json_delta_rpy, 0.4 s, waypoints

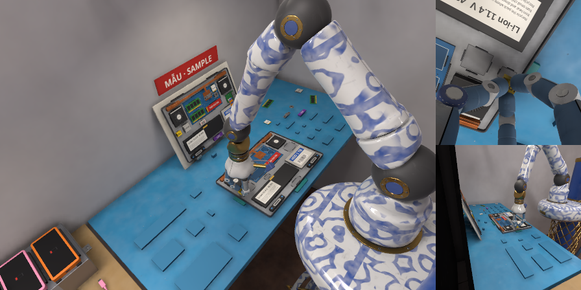R 443 42 44, 1 1 -100, 4 100 1, 7, tips 0 -9 145, 12 4 147, -12 5 147. Base. Camera 40 474 775, 56 -49 -67, -73 -67 -12

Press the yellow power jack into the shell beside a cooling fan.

{"arm": {"position": {"x": -0.8, "y": -0.7, "z": -3.2}, "rotation": {"roll": -0.3, "pitch": 0.0, "yaw": 2.2}, "grip": 0.00, "thumb": {"thumb_x": 0.0, "thumb_y": 0.4, "thumb_z": -1.1}, "index": {"index_x": -7.7, "index_y": -1.8, "index_z": -3.4}, "middle": {"middle_x": 7.8, "middle_y": -2.2, "middle_z": -2.9}}, "base": {"forward": -0.1, "left": 0.2, "turn_left": 0.0}}
